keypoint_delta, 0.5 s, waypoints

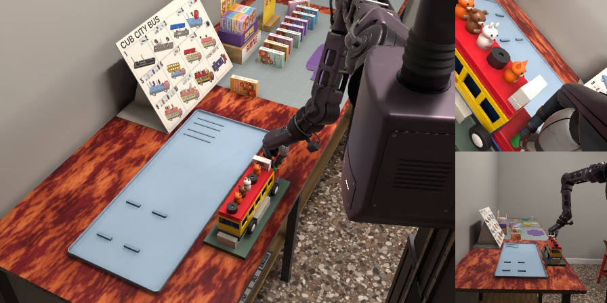R 120 894 974, -1 100 1, -98 -1 21, 0, tips 10 35 105, 15 42 105, 5 37 57, -8 35 50, -18 34 46. Base. Camera 987, 0 66 75, 100 0 0

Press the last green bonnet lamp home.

R499501502t503510497i501491496m500500500r500500501l500500500
